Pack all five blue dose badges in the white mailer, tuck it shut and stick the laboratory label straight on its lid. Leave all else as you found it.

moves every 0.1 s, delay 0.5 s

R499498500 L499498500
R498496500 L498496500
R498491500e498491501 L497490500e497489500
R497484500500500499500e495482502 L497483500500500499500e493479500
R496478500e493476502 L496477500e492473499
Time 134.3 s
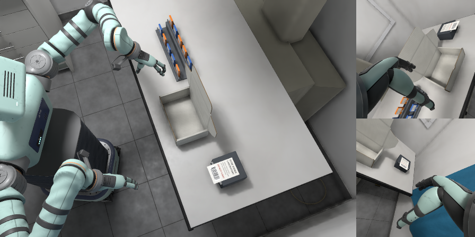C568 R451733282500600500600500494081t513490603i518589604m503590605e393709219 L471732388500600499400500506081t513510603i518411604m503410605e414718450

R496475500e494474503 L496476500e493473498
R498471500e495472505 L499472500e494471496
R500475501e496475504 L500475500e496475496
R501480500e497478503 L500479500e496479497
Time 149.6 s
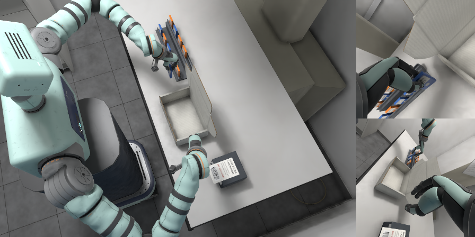C568 R514743316514599505499495600026t513520604i518559606m504559605e477727232 L488768413488599495407487464004t513469604i519453606m504452606e415708454

L515502450496500509500
L515502450496501509500
L514502452496501509500
L511501463497500507500
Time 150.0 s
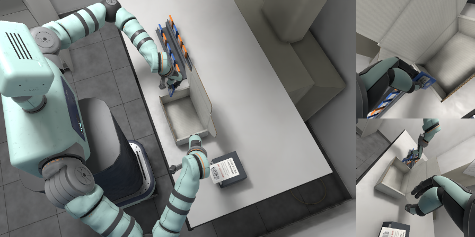C568 R515743316514599505499495600026t513520604i518559606m504559605e477727232 L492769390472595489411470466004t513469604i519453606m504452606e433709442

L507500475498500504500
L502499488
hold
L499498501t503484494m500506496
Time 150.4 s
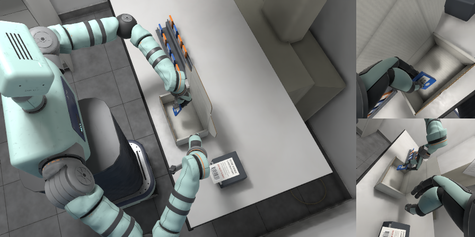C568 R515743316514599505499495600026t513520604i518559606m504559605e477727232 L499770367457589484417454468004t513469604i519453606m504452606e448710422

hold
L499500500
L498509500500499500500
L498519500
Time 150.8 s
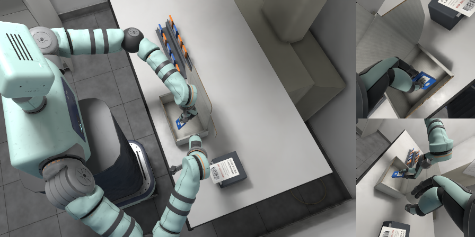C568 R515743316514599506499494600026t513520604i518559606m504559605e477727232 L503771355450585482421447470004t513469604i519453606m504452606e454711410

L497531500
L496539500
L496535500
L497526501
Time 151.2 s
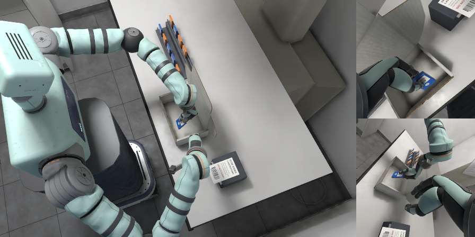C568 R515743316514599506499494600026t513520604i518559606m504559605e477727232 L503771355451585481421447470004t513469604i519453606m504452605e454711410

L498517500
L499511500t502488496i498510496m500504498
L499505501t501496499i499503499m500502500
L499501501500500499500t500501500i500499500m500499500
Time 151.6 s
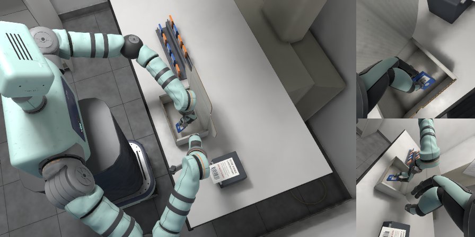C568 R515743316514599506499494600026t513520604i518559606m504559605e477727232 L503785355450585481421447469004t513469604i519453606m504452605e452718406

L501500502500500498500t500501500i501499500m500499500
L503501502501500497500t500502500i501498500m500498500
L504502502501500496500t500502500i500498500m500497500
L504503502501500496500t500505500i500493500m500494500
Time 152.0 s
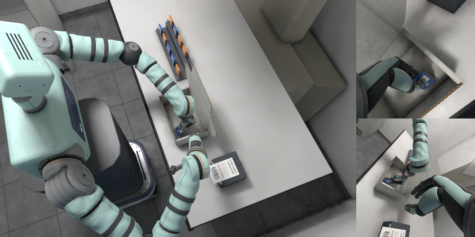C568 R515743316514599506499494600026t513520604i518559606m504559605e477727232 L502794355451585481421447469004t513469604i518453606m504452605e451723403

L505503503502500495500t500510500i500488499m500489500
L505503503502500495500t500514500i499485499m500485500
L505502503501500495500m499489500
L504502502501500496500
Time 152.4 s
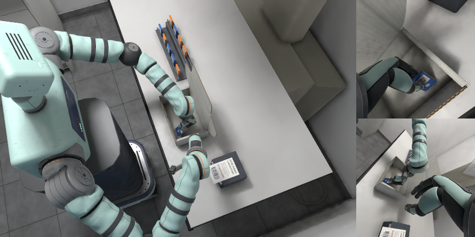C568 R515743316514599506499494600026t513520604i518559606m504559605e477727232 L503795355453586482420449469008t513472605i519451606m504450605e450724403

L502501501501500497500
hold
hold
hold
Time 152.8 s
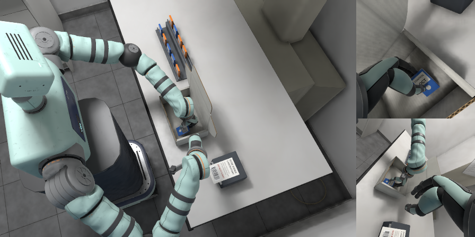C568 R515743316514599506499494600026t513520604i518559606m504559605e477727232 L506797356458590484416455468027t513480605i519441606m504440605e450725403

hold
hold
L498498501
hold
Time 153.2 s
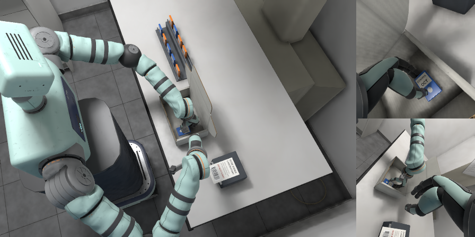C568 R515743316514599506499494600026t513520604i518559606m504559605e477727232 L508798357462591485415459467040t512487605i518434605m503434605e450725402

hold
L497488501501499497500
L496476500503499493500
L495464500504500489500
L493455501505500486500t500496500i500503500m500503500
L491456508505500486500t500494500i500505500m500505500
L488464519504500488500i500505500m500505500
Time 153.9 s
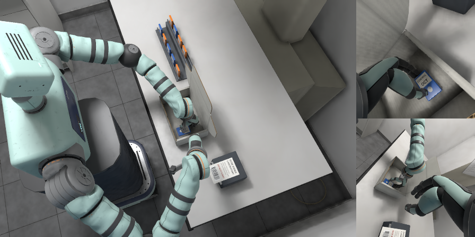C568 R515743316514599506499494600026t513520604i518559606m504559605e477727232 L508798357462591485415459467040t512487605i518434605m503434605e450725403

L485477533503500492500t500498500i500501500m500501500
L483488544502500496500t501493498i500504499m500502499
L482494548502500497500t500498500i500502500m500501500
L482495549501500497500t500492498i500506499m500503499
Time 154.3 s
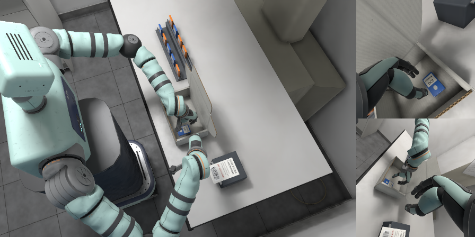C568 R515743316514599506499494600026t513520604i518559606m504559605e477727232 L506784357477597491410475465039t512486605i518435605m503434605e451719411

L481495548501500498500t501488497i500508498m500505499
L481494548502500498500t500503500i500499500m500501500
L482494548502500497500i500496501m500499501e466486532
L483495548501499497500e465484529
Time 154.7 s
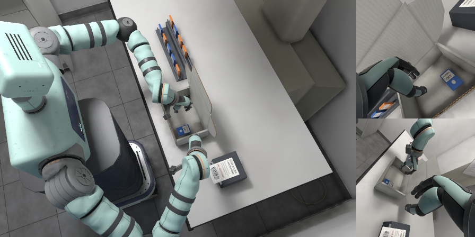C568 R515743316514599506499494600026t513520604i518559606m504559605e477727232 L501774370491599495407490464030t513481605i518439605m503438605e445713427

L484496548501499498500
L487497549501500498500
L493499550501500498500
L499502550
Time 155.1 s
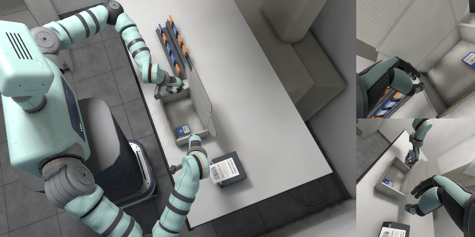C568 R515743316514599506499494600026t513520604i518559606m504559605e477727232 L492772391495600497407495464015t513472602i518446604m503442604e430710444

L504503549
L506506548
L508512544e495497502
L508518538
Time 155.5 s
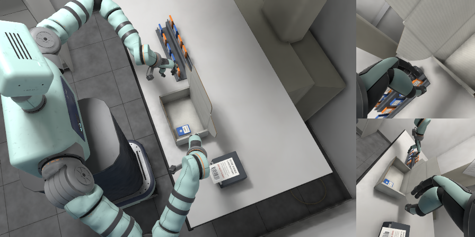C568 R515743316514599506499494600026t513520604i518559606m504559605e477727232 L486770412499600499407499464028t513481604i518441605m503440605e414703455

L506520524
L504519510
L502511502
L500502499
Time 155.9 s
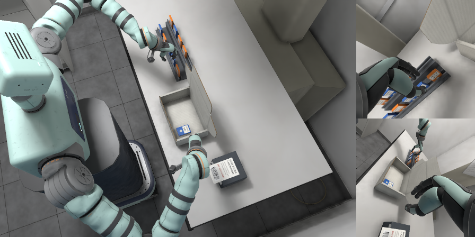C568 R515743316514599506499494600026t513520604i518559606m504559605e477727232 L487772434500600499407500464028t513481604i518441605m503440605e404699459

hold
hold
hold
hold
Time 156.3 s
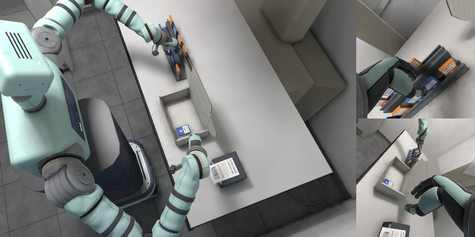C568 R515743316514599505499495600026t513520604i518559606m504559605e477727232 L490781446500600499407500464028t513481604i518441605m503440605e405702458

L500498499
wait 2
L499499499
hold
Lt500499500i500501500m500502500
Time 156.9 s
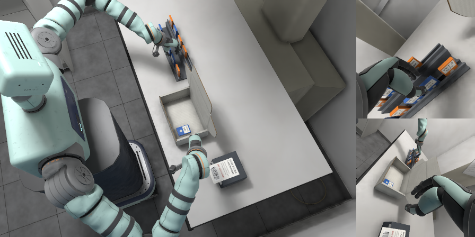C568 R515743316514599505499495600026t513520604i518559606m504559605e477727232 L490782446500600500407500464028t513481604i518441605m503440605e405703458

L499504500t500496500i500503500
L499511499t500499500i500501500m500501500
L499514499t500495499i500503499m500502499
L499515499t500499500i500502500m500503500
L499514500t500497500i500504500m500505500
L499512499t500498501
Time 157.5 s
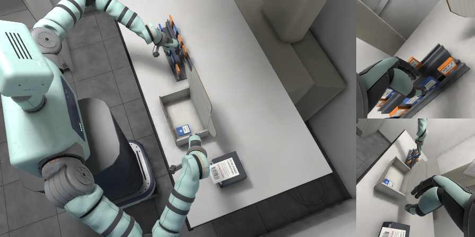C568 R515743316514599506499495600026t513520604i518559606m504559605e477727232 L490782446500600500407500464028t513481604i518441605m503441605e406703458

L499506500i500504500m500505500
Lt500497500i500504500m500505500
Lt500496500i500504500m500505500
L499498499t500495500i500504500m500505500
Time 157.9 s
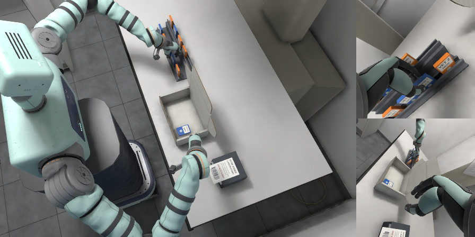C568 R515743316514599506499495600026t513520604i518559606m504559605e477727232 L490789446500600500407500464021t513477604i518444605m503443605e406708457

Li500505500m500505500
Lt500496500i500505500m500505500
Lt499500500i500505500m500500499
Lt500496499i500501499m500502499
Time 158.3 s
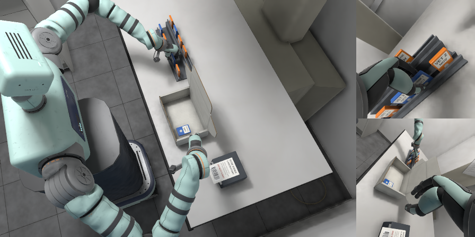C568 R515743316514599506499495600026t513520604i518559606m504559605e477727232 L490792446500600500407500464014t513475605i518448605m503449605e407710456

L499497500t501490497i500504498m501504498
L499489500t502483494i499508496m501506498
L498480499t502482493i499510496m501507497
L490474496m500507497
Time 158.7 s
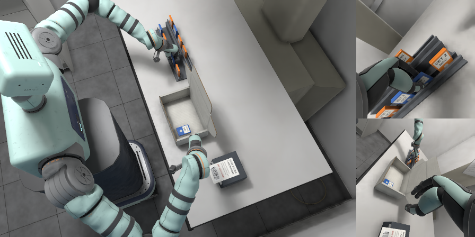C568 R515743316514599506499495600026t513520604i518559606m504559605e477727232 L490792446500600500407500464007t513472605i518453605m503453606e407710456

L482471490t501484494
L481471479499500502500i500511496e491480506
L484473467498500504500e502482502
L492477458498500506500
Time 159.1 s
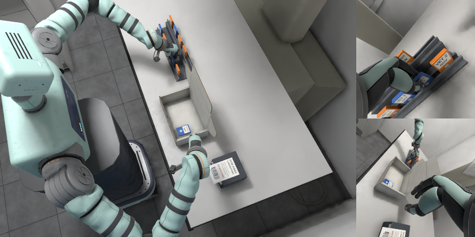C568 R515743316514599506499495600026t513520604i518559606m504559605e477727232 L490790446500600500407500464005t513471604i518453605m504453606e407709456

L501480453498500507500
L505484452498501507500
L506487451497501508500
L509492451496500509500
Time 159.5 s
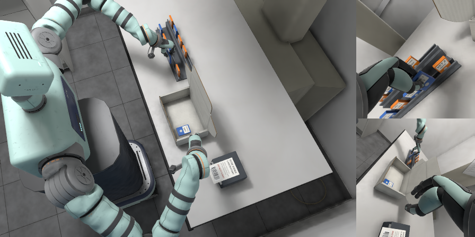C568 R514742316514599506499495600026t513520604i518559606m504559605e477727232 L484779441500600499407499464004t514470604i517453605m503454606e402701459

L511496451496500511500
L513500451496500512500
L514502452496500511500
L515502452495500511500
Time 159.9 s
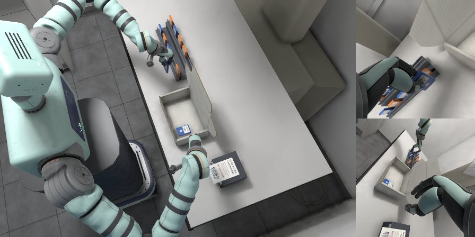C568 R515743316514599505499495600026t513520604i518559606m504559605e477727232 L484771421490599496407490464004t514470604i519453605m503454606e410699457

L515502452495500511500
L514502453496500510500
L512502456496500510500
L509501466496500508500
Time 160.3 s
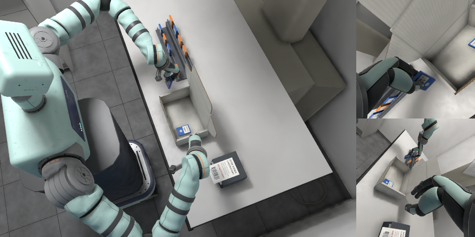C568 R515743316514599505499495600026t513520604i518559606m504559605e477727232 L489769400474596490410473465004t514470604i519453605m503454606e428700448

L506500477497500505500
L503500489
L500499498
hold
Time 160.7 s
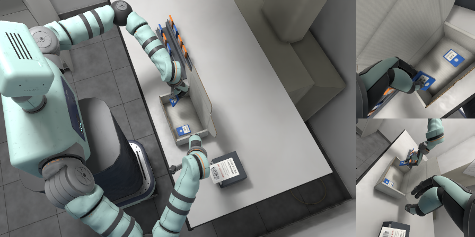C568 R515743316514599505499495600026t513520604i518559606m504559605e477727232 L496771378458589484417455467004t514470604i519453605m503454606e445703431

hold
hold
hold
hold
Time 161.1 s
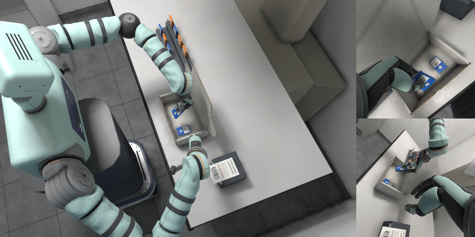C568 R515743316514599506499494600026t513520604i518559606m504559605e477727232 L499772367450585481421447469004t514470604i519453605m503454606e451704421

L498499502
hold
hold
L499498500
hold
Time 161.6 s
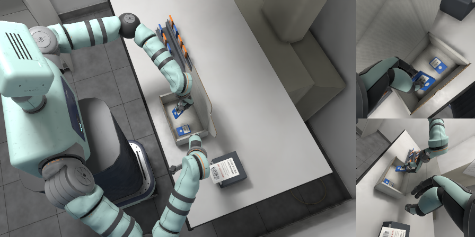C568 R515743316514599506499494600026t513520604i518559606m504559605e477727232 L499772367451585480421447469004t514470604i519453605m503454606e451704421

L499504500
L498513500
L496524500
L495536500
L496538500
